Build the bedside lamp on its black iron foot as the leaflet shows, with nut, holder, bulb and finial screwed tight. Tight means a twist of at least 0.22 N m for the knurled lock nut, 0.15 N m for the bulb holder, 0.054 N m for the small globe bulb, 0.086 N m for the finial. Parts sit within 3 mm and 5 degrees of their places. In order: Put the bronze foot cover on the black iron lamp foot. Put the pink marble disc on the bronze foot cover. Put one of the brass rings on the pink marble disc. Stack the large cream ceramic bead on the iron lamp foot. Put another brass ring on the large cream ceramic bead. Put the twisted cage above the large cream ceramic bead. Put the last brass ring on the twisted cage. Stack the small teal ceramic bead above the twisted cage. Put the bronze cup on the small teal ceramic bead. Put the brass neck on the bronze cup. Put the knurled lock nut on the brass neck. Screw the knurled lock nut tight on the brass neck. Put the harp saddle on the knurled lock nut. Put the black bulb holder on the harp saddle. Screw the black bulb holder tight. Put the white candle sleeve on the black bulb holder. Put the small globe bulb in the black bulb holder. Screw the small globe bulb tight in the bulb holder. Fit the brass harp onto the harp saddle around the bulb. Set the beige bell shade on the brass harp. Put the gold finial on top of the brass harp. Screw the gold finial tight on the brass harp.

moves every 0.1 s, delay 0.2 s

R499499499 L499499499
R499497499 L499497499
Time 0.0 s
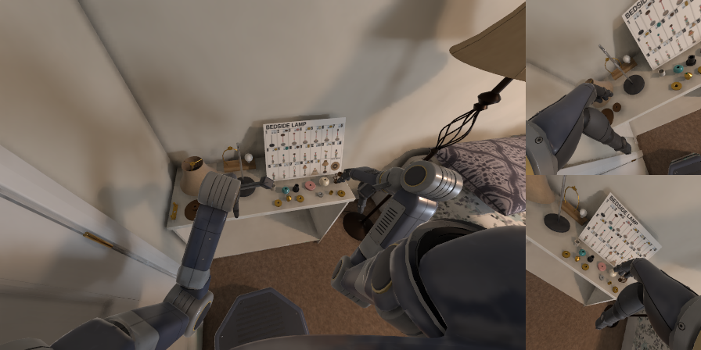C551 R568617331500600500478500597096t515488623i521606624m504606625r487607622l472604602e556630271 L474621329500600500523500403096t515512623i521394624m504394625r487393622l472396602e453627258

R499490499e500491500 L499491499e500491500
R500481499e500482499 L500482499e500482499
R500475498e501477501 L500476498e500477501
R499473498e505477503 L499473498e501477504
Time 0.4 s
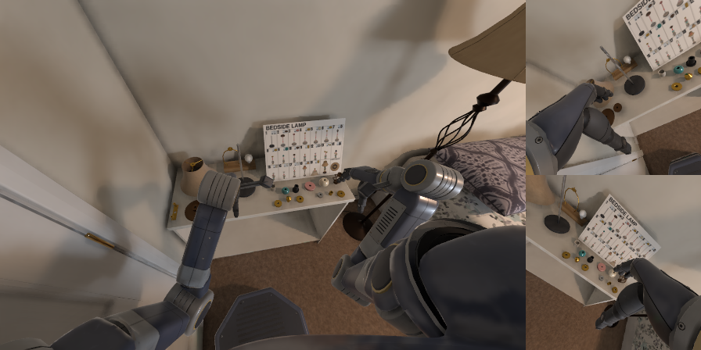C551 R568617331500600500478500597096t515488623i521606624m504606625r487607622l472604602e557631272 L474620329500600500523500403096t515512623i521394624m504394625r487393622l472396602e453628258

R499475499e505478502 L499474499e501478503
R500479499e499480500 L499479499e500479500
R499482499e495480499 L499482499e499480498
R499486498e494483495 L499487499e498483495
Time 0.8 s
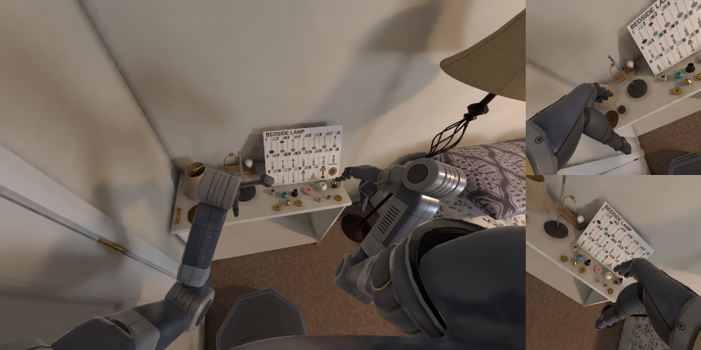C551 R568615331500600500478500597096t515488623i521606624m504606625r487607622l472604602e558630273 L474619329500600500523500403096t515512623i521394624m504394625r487393622l472396602e453627260

Re496491495 L499494498e498491496
hold
hold
hold
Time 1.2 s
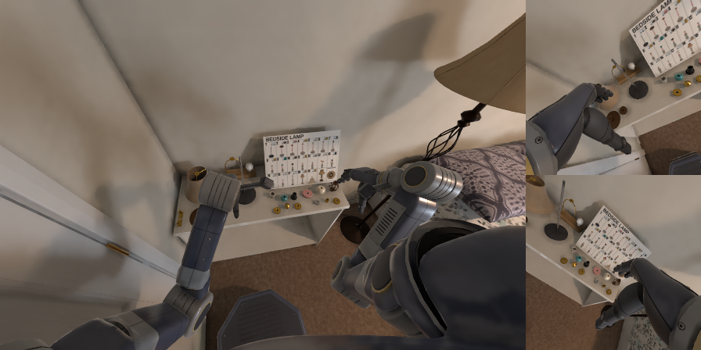C551 R568617330500600500478500597096t515488623i521606624m504606625r487607622l472604602e556630271 L474621329500600500523500403096t515512623i521394624m504394625r487393622l472396602e453627258

hold
R492499504500498501500 L498497491500501499500
R484500510500495502500 L497494480501503499500
R474501514499490503500 L495490469501505498500
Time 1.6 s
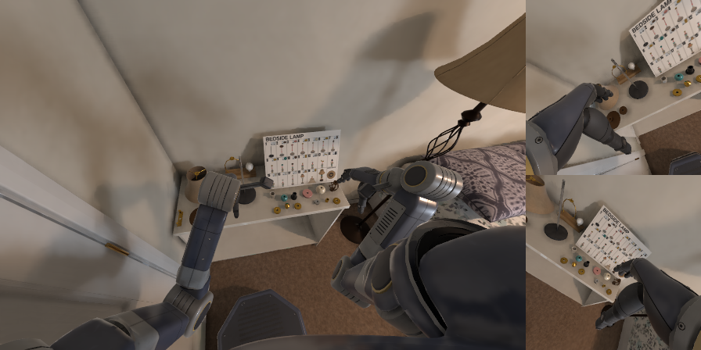C551 R568617331500600500477500597096t515488623i521606624m504606625r487607622l472604602e556630271 L474621328500600500522500403096t515512623i521394624m504394625r487393622l472396602e453627258

R467502516499487503500 L493488462500506498500
R472502511499490503500 L493490468500505498500
R481501504500493503500 L494494478500505499500
R486500501500494502500 L495495482499504499500
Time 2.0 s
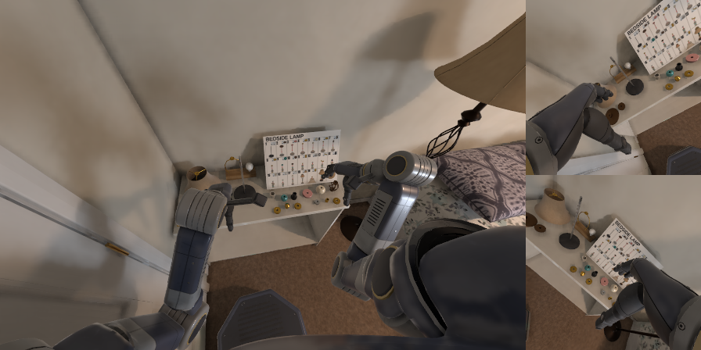C551 R557618337496600498463501593096t515488623i521606624m504606625r487607622l472604602e556629274 L472617315503600501515500401096t515512623i521394624m504394625r487393622l472396602e451629253

R487500501499495502500 L496495483499503499500
R486500501499495502500 L496495484500503499500e508502490
R483501499499493502500 L492496483500505498500e514502484
R474502495499489503500 L482498482500511496500e504503483
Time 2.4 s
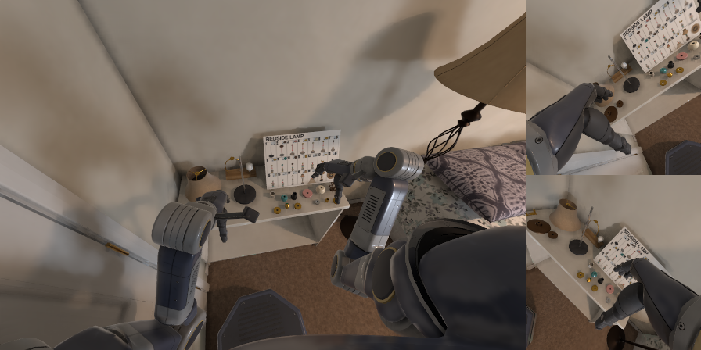C551 R550619339492600496455500589096t515488623i521606624m504606625r487607622l472604602e556629276 L470615308505600500510500400096t515512623i521394624m504394625r487393622l472396602e449630249

R466503491498485504500 L472501487500515495500e492503487
R462504488497484505500 L467506500499516495500
R464503487497485505500 L465511512499516495500
R470503488497487504500 L464513518499516494500
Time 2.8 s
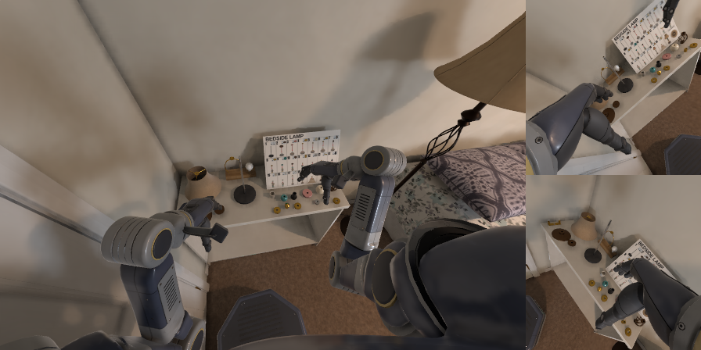C551 R538620337489599491439500579096t515488623i521606624m504606625r487607622l472604602e554629276 L461614302511599499492500400096t515512623i521394624m504394625r487393622l472396602e450631243

R478502490497490502500 L466512518500515495500
R489501494499494501500 L473510515500513496500
R497500497500498501500 L481507511499509497500e489497515
L490503505e489499507
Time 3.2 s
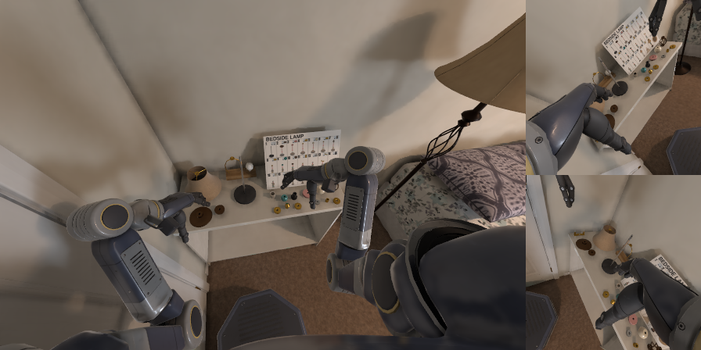C551 R527621332487598485427500568096t515488623i521606624m504606625r487607622l472604602e553629275 L448619309517598495471500404096t515512623i521394624m504394625r487393622l472396602e449630247

L496501500500501500500e495500501
L500500499
R500499499
hold
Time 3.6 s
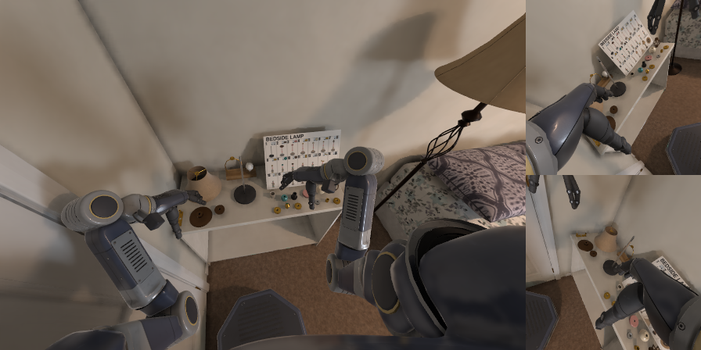C551 R526621331486598485425500567096t515488623i521606624m504606625r487607622l472604602e553630275 L443621312520598492463500407096t515512623i521394624m504394625r487393622l472396602e446630251

hold
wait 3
R500499498 L500499497
hold
R500499498
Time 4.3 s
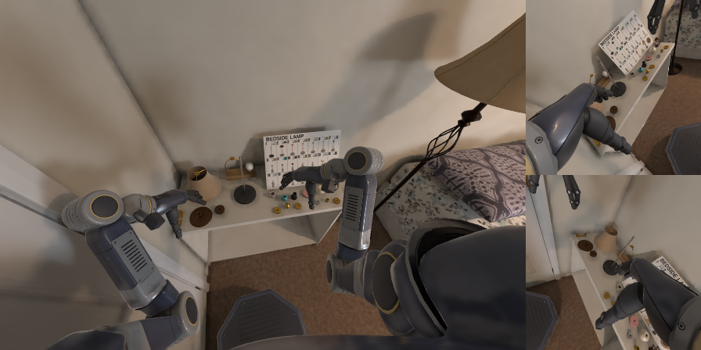C551 R526621332486598485426500567096t515488623i521606624m504606625r487607622l472604602e553629275 L443621312519598492463500407096t515512623i521394624m504394625r487393622l472396602e446630251

hold
hold
B501499500
B508495498
B519488496
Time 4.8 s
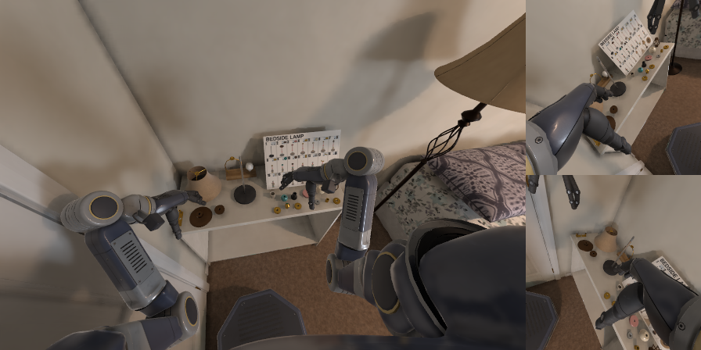C551 R526621331486598485426500567096t515488623i521606624m504606625r487607622l472604602e553630275 L443621312519598492463500407096t515512623i521394624m504394625r487393622l472396602e446630251

B531480494
B540474493
B546470491
B549468490
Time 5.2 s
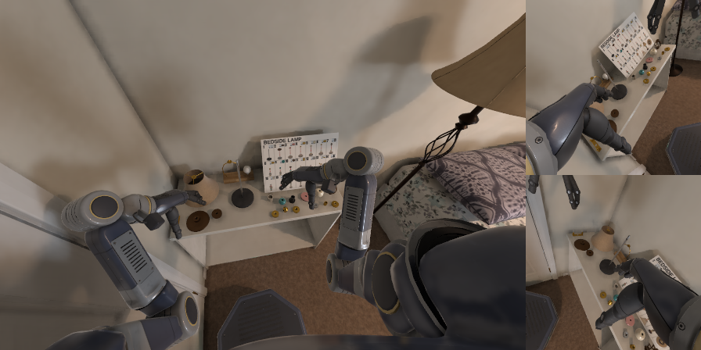C551 R526621332486598485426500567096t515488623i521606624m504606625r487607622l472604602e555630280 L443621313520598493463501407096t515512623i521394624m504394625r487393622l472396602e448630256

B549468490
B545471491
B539475493
B531480494
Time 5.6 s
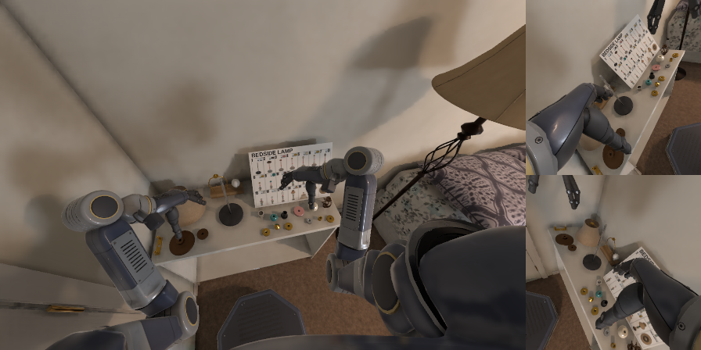C551 R526622331486598484426500567096t515488623i521606624m504606625r487607622l472604602e553629274 L443621312519598492463500407096t515512623i521394624m504394625r487393622l472396602e445630250

B521487496
B509495498
hold
hold
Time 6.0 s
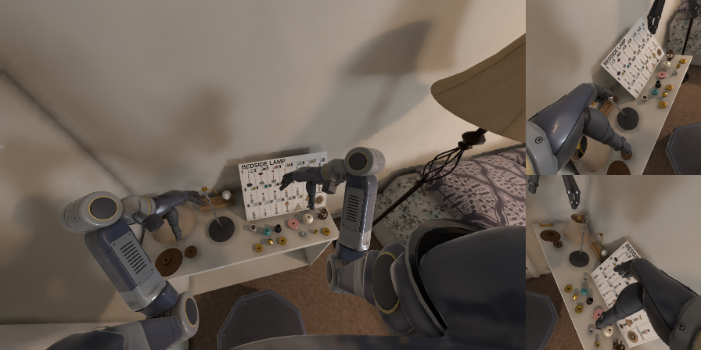C551 R526621330486598484426500567096t515488623i521606624m504606625r487607622l472604602e552629274 L443621311519598492463499407096t515512623i521394624m504394625r487393622l472396602e445630250

B500500500
Li498500500m500512501r500507501l500501500
Li496500500m500543488r500533498l502518507
Li495500500m501559464r502562474l505549500
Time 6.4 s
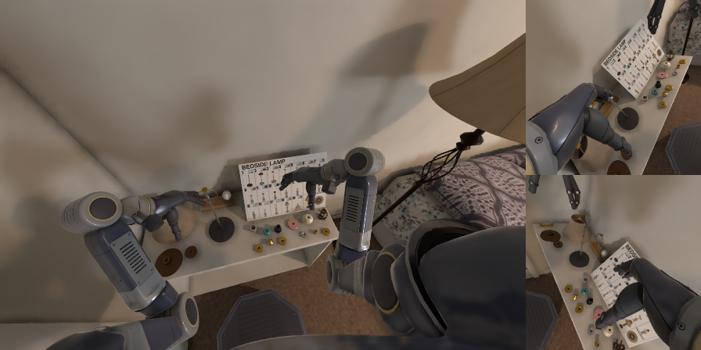C551 R526621331486598485425500567096t515488623i521606624m504606625r487607622l472604602e553630276 L443621312520598492463500407096t515512623i521394624m504394625r487393622l472396602e446630252

Lm502545454r502556453l507563475
Li498500500m502521465r503532451l505545452
Ll503518461
Lm500502493r500501491l501500480
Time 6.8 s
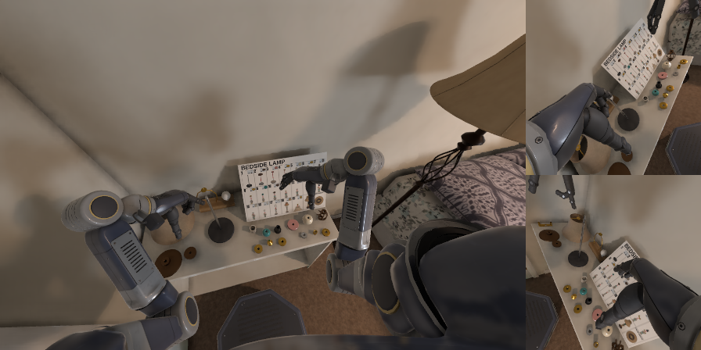C551 R526621331486598484425500567096t515488623i521606624m504606625r487607622l472604602e552629274 L443621312519598492463500407077t515512623i517395624m505446603r487443610l474430608e445630250

Lm500500495r500500498l501500496
L498503499500498500500t500493501i500507501r500499496l500499496
L493509497500495499500t500488501i500511501
L487517494500491498500t500487501i500512501l500499498
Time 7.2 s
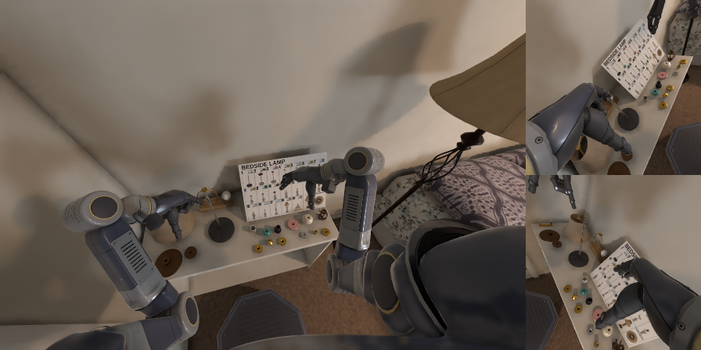C551 R526621331486598485426500567096t515488623i521606624m504606625r487607622l472604602e553629275 L443621312519598492463500407072t515512623i516395624m506457576r490461570l479462562e446630251

R500499498 L481526492499487498500t500487500i500513500
L477532491499484497500t500487500i500514500
L476533491500483497500t500487500i500513500
L476533491501482497500t500498500i500503500
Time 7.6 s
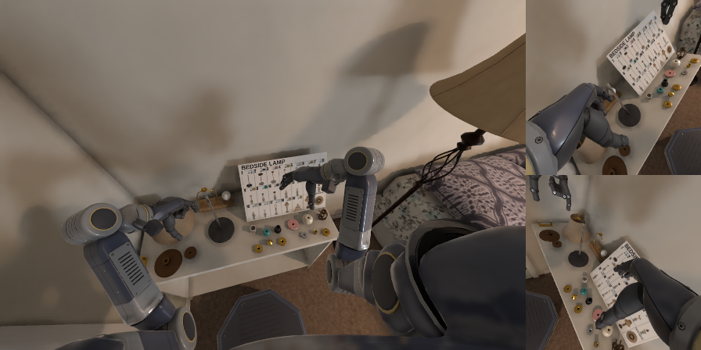C551 R526621331486598485426500567096t515488623i521606624m504606625r487607622l472604602e553630275 L439627310522597494473500404054t515500624i516407625m506456574r490460566l478461560e446632241

L476533490501482497500t500489499i500510499m500500499r500500499l500500499
L476533490500483497500t500499500i500503500m500501500r501500500l501500500
L476533491500483498500t500497500i500505500m500501500
L477533491501482498500t500497500i500503500m500500501
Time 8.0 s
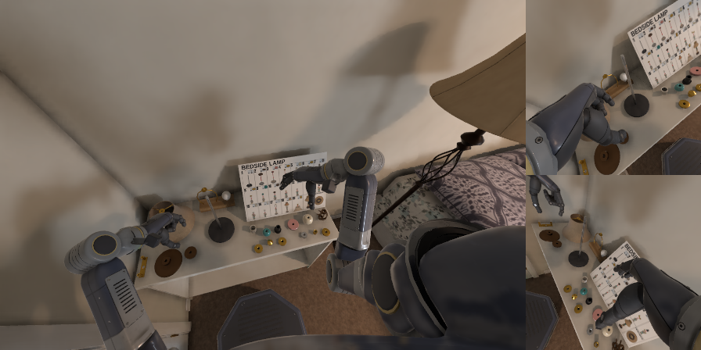C551 R526621331486598485426500567096t515488623i521606624m504606625r487607622l472604602e553629275 L428642307528596500499500400036t515489624i516419625m506456574r490460566l479461560e447632223

L477533491502482497500t501481497i501519497m500500498r500500498l500500498
L477533491502483497500t500498500i500502500m500499500r499500500l499500500
L477533491501483498500t499502501i499495501l500500501
L477533490501483498500t499508501m500500501
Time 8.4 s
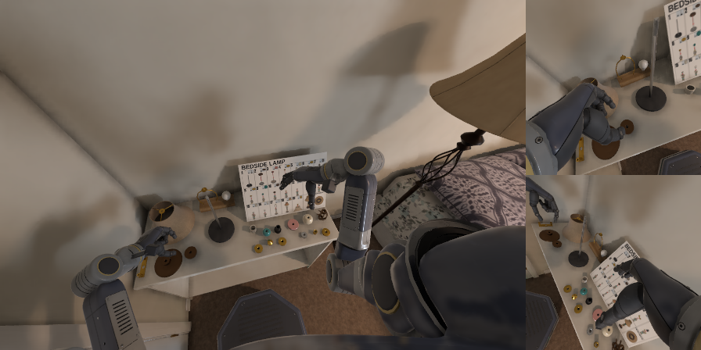C551 R526621331486598485426500567096t515488623i521606624m504606625r487607622l472604602e553629275 L417659304532594510529500404022t515480624i516429625m506457574r491460566l479461559e449629212

L477533490502482498500
L477533491502483498500t500501500i500499500
L478533493502484498500
L480531496502487499500
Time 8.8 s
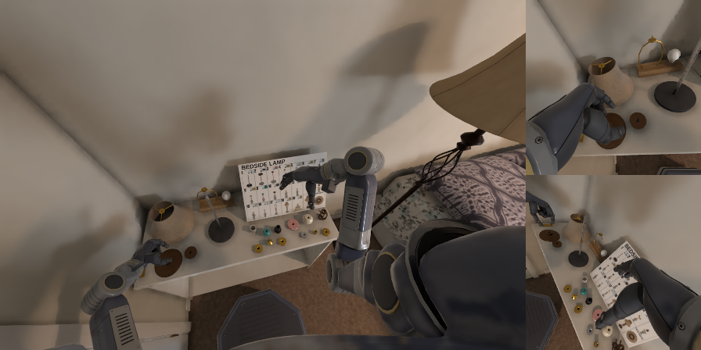C551 R526621331486598485426500567096t515488623i521606624m504606625r487607622l472604602e553629275 L406674300532593520553500415026t515481624i515425626m506457574r490460566l479461560e451627207

L485526501501493500500
L490517504500497500500
L495508502
hold
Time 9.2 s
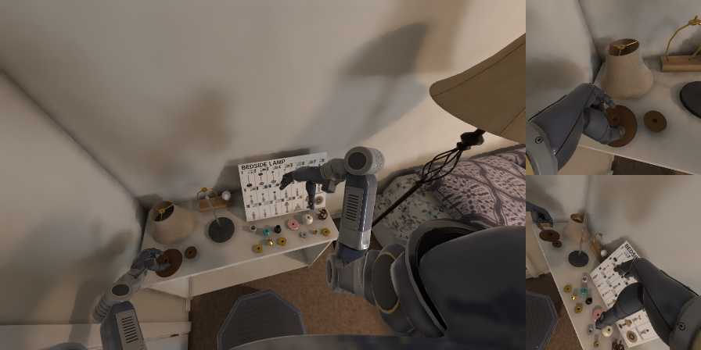C551 R526621332486598485426500567096t515488623i521606624m504606625r487607622l472604602e553629275 L398687299530591528568500426026t515482624i515425626m506457574r490460566l479461560e452628210

hold
hold
hold
L500500500
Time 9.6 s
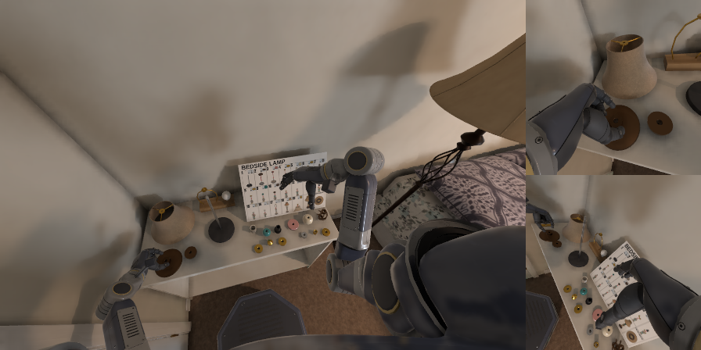C551 R526621331486598485426500567096t515488623i521606624m504606625r487607622l472604602e553629275 L396689300530591528568500427026t515482624i515425626m506457574r490460566l479461560e451629211

hold
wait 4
L501500500
hold
hold
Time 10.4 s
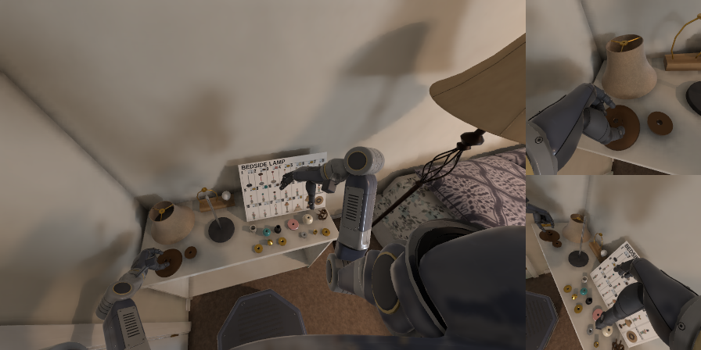C551 R526621331486598485426500567096t515488623i521606624m504606625r487607622l472604602e553629275 L396689300529591528568500427026t515482624i515425626m506457574r490460566l479461560e451629212

L500499499
hold
L499504501
L498510503
L497513503
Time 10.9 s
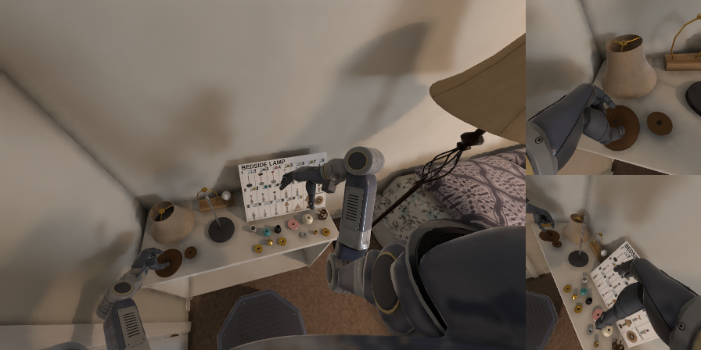C551 R526621331486598485426500567096t515488623i521606624m504606625r487607622l472604602e553629275 L396689300529591528568500427026t515482624i515425626m506457574r490460566l479461560e451629212

L498514502
L499514501
L499513500
L500508499
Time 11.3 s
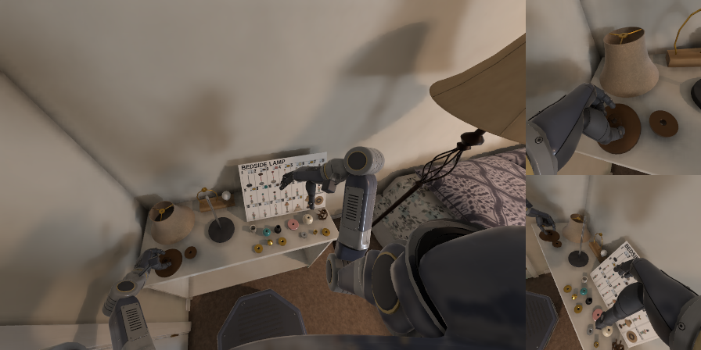C551 R526621331486598485426500567096t515488623i521606624m504606625r487607622l472604602e553629275 L395696302530591528568500427026t515482624i515425626m506457574r490460566l479461560e451630215

L500503499
hold
hold
hold
L500495499
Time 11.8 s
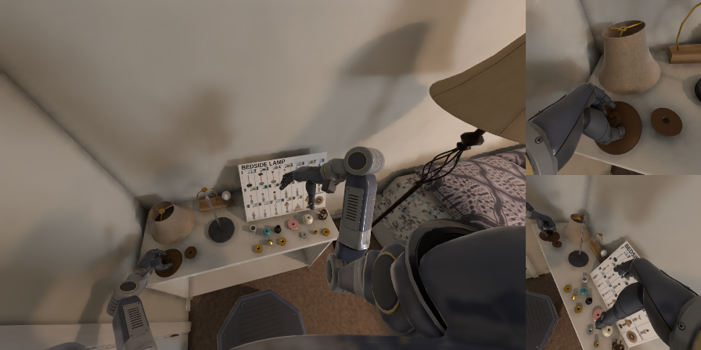C551 R526621331486598485426500567096t515488623i521606624m504606625r487607622l472604602e553629275 L395699302529591528568500427026t515482624i515425626m506457574r490460566l479461560e450630216

L501490499
L502484497
L504481496
L505483496
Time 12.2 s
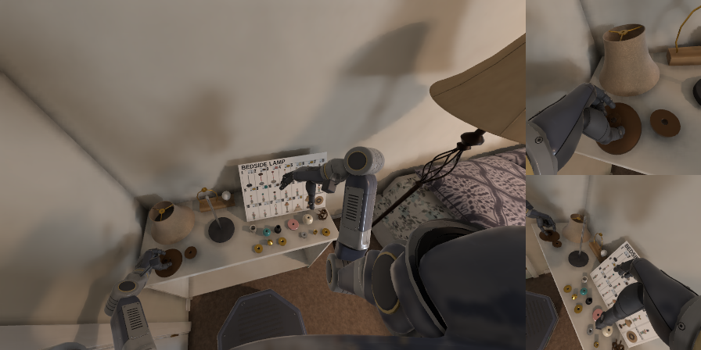C551 R526621331486598485426500567096t515488623i521606624m504606625r487607622l472604602e553629275 L395696302529591528568500427026t515482624i515425626m506457574r490460566l479461560e450630215

L505488496
L503494497
hold
hold
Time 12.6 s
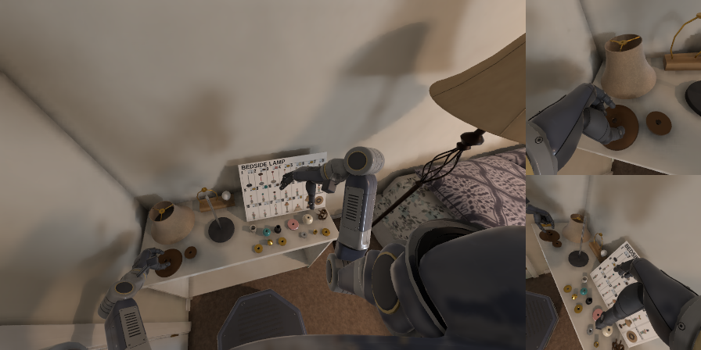C551 R526621331486598485426500567096t515488623i521606624m504606625r487607622l472604602e553630275 L397690300529592528568500427026t515482624i515425626m506457574r490460566l479461560e451629211

L502495498
L503492498
L501497500
L498504503
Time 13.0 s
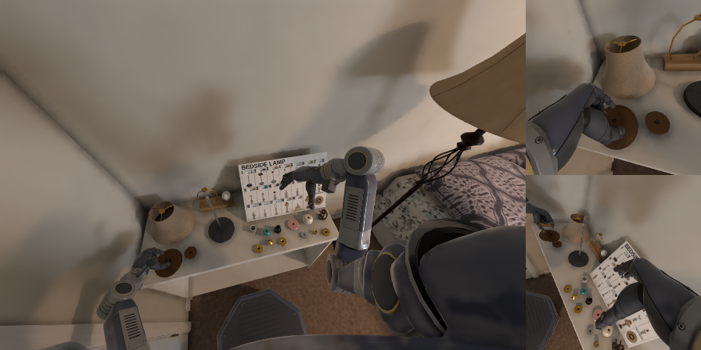C551 R526621331486598485426500567096t515488623i521606624m504606625r487607622l472604602e553629275 L398689300529591528568500427026t515482624i515425626m506457574r490460566l479461560e452628210

L497505503
hold
L499500500
hold
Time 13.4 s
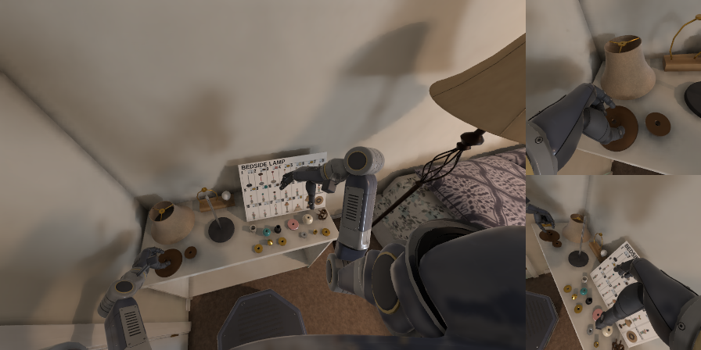C551 R526621331486598485426500567096t515488623i521606624m504606625r487607622l472604602e553629275 L397689301529591528568500427026t515482624i515425626m506457574r490460566l479461560e451629211

hold
hold
L499505500
L497511501
L497514501
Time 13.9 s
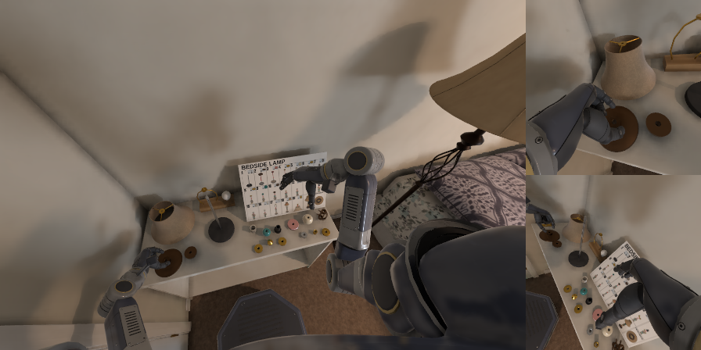C551 R526621331486598485426500567096t515488623i521606624m504606625r487607622l472604602e553630275 L397689301529591528568500427026t515482624i515425626m506457574r490460566l479461560e451629212

L497515501
L498514500
L500512499
L500508499
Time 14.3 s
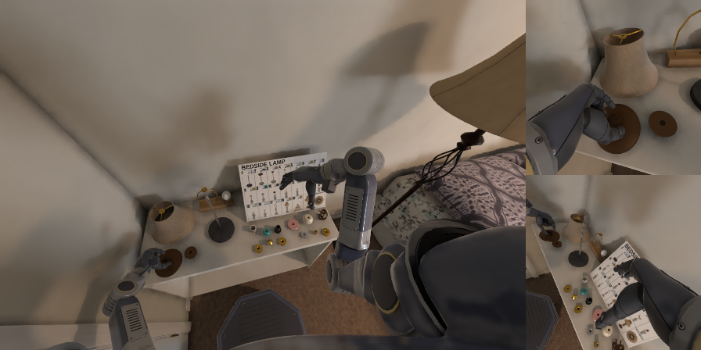C551 R526621331486598485426500567096t515488623i521606624m504606625r487607622l472604602e553629275 L395695302530591528568500427026t515482624i515425626m506457574r490460566l479461560e451630215

hold
L500501499
Lt500499500
hold
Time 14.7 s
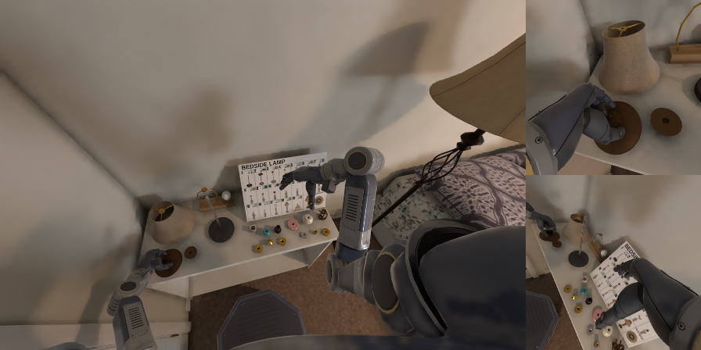C551 R526621331486598485426500567096t515488623i521606624m504606625r487607622l472604602e553630275 L395699302529591528568500427027t515482624i515425626m506457574r490460566l479461560e450630216

hold
L501496500
L501490499
L502484498
L504480496
L505483495
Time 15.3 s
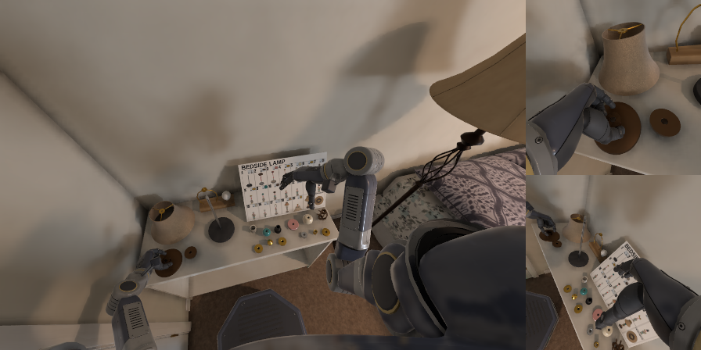C551 R526621331486598485426500567096t515488623i521606624m504606625r487607622l472604602e553629275 L395697302529591528568500427026t515482624i515425626m506457574r490460566l479461560e450630215

L505488495
L503494497
L501498499
hold
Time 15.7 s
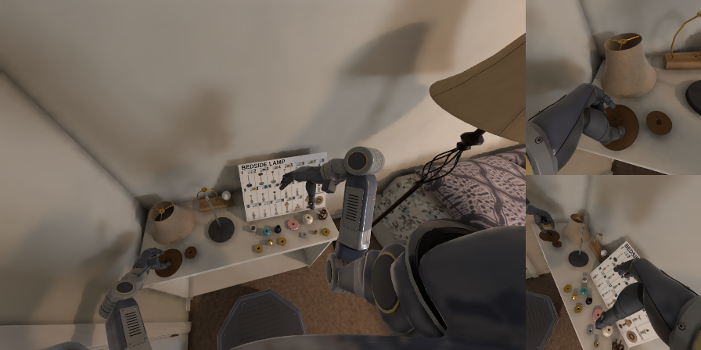C551 R526621331486598485426500567096t515488623i521606624m504606625r487607622l472604602e553629275 L397691301529592528568500427026t515482624i515425626m506457574r490460566l479461560e451629211

hold
L502495498
L503492498
L501498500
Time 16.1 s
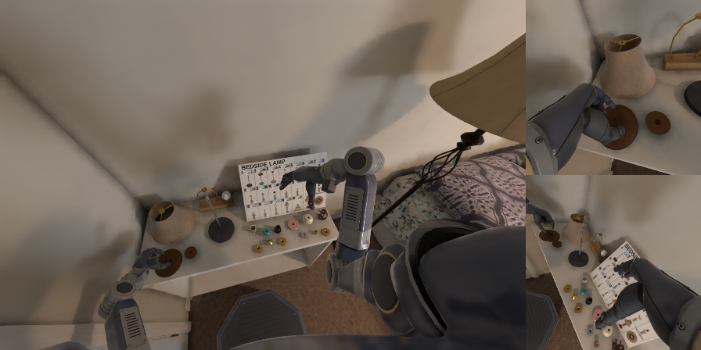C551 R526621331486598485426500567096t515488623i521606624m504606625r487607622l472604602e553629275 L397690300529591528568500427026t515482624i515425626m506457574r490460566l479461560e452629211

L497504503
L497505503
hold
hold
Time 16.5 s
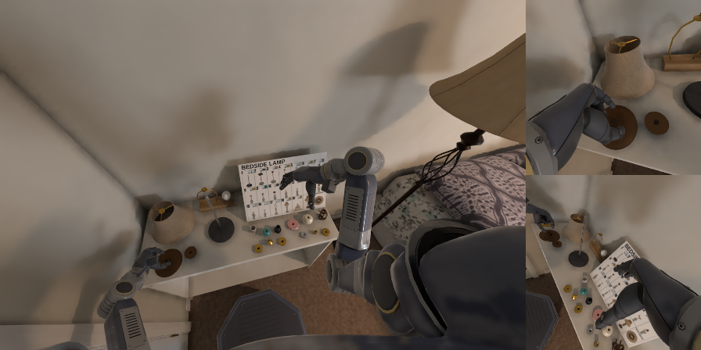C551 R526621332486598485426500567096t515488623i521606624m504606625r487607622l472604602e553630275 L397689301529591528568500427026t515482624i515425626m506457574r490460566l479461560e451629211

L500500499
hold
hold
hold
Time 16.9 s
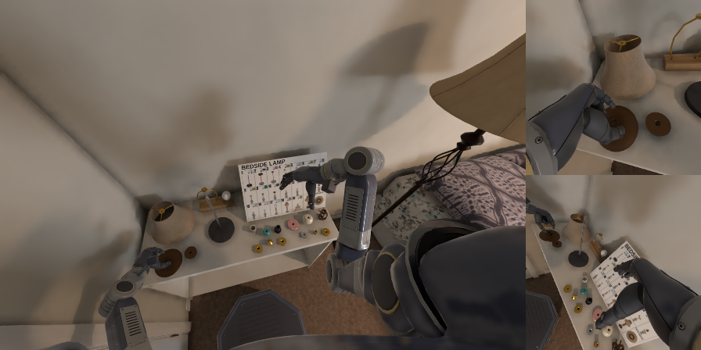C551 R526621331486598485426500567096t515488623i521606624m504606625r487607622l472604602e553629275 L397690301529591528568500427026t515482624i515425626m506457574r490460566l479461560e451629212

L497504500
L495509501
L495513501
L496515500
L498514500
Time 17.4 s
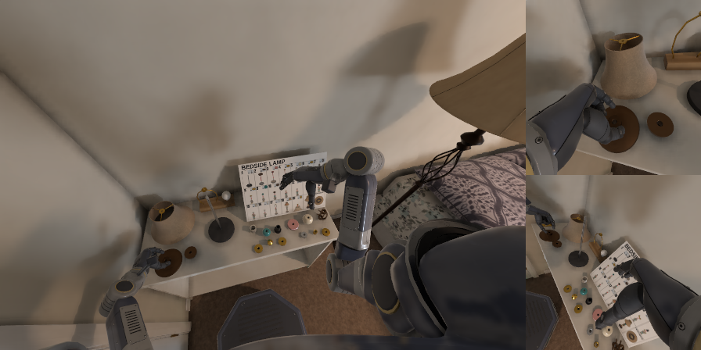C551 R526621331486598485426500567096t515488623i521606624m504606625r487607622l472604602e553629275 L396692302530591528568500427026t515482624i515425626m506457574r490460566l479461560e451629214

L499512499
L500508499
hold
hold
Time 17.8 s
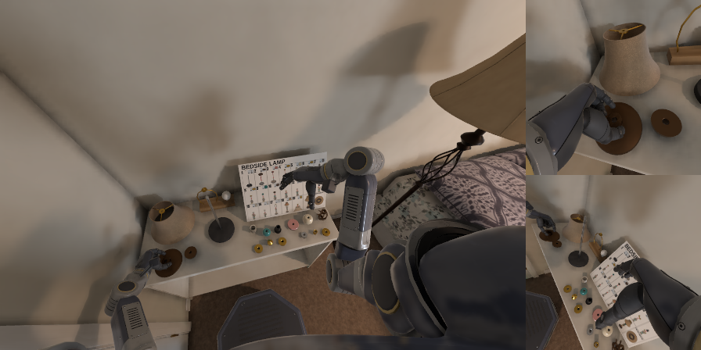C551 R526621331486598485426500567096t515488623i521606624m504606625r487607622l472604602e553629275 L395698302530591528568500427026t515482624i515425626m506457574r490460566l479461560e450630216

hold
hold
L500496500
L501490499
L502484497
